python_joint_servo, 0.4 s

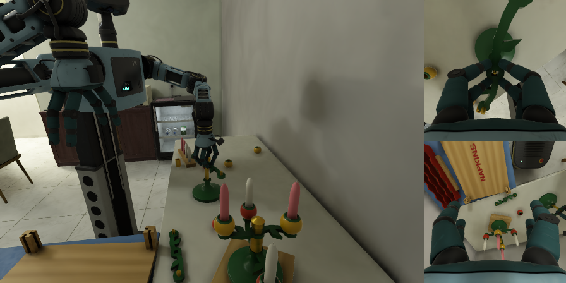R joints -64 74 90 124 99 -115 -71, 294 -447 412, 0 0 -100, 0 100 0, 112, tips 19 -66 131, 19 66 131, -19 66 131, -19 -66 131. L joints 73 5 -97 77 -105 78 -46, 441 -49 147, 0 0 -100, -50 -86 0, 9, tips 19 12 130, 19 -13 130, -19 -13 130, -19 12 130. Torso joints 834. Base. Camera 635 -799 532, -20 91 -35, 98 21 -2
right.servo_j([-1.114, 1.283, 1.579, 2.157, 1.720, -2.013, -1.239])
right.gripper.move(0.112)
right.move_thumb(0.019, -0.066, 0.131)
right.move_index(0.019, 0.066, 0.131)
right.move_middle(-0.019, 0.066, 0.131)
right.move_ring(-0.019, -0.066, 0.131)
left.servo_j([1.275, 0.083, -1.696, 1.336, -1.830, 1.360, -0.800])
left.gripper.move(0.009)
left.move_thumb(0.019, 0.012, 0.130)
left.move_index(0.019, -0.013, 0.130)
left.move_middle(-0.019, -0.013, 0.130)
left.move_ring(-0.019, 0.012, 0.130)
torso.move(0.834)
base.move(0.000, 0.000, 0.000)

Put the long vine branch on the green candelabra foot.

right.servo_j([-1.114, 1.282, 1.579, 2.158, 1.720, -2.013, -1.239])
left.servo_j([1.196, 0.040, -1.746, 1.220, -1.876, 1.271, -0.839])
left.gripper.move(0.000)
left.move_thumb(0.019, 0.007, 0.127)
left.move_index(0.019, -0.003, 0.126)
left.move_middle(-0.019, -0.003, 0.126)
left.move_ring(-0.019, 0.002, 0.126)
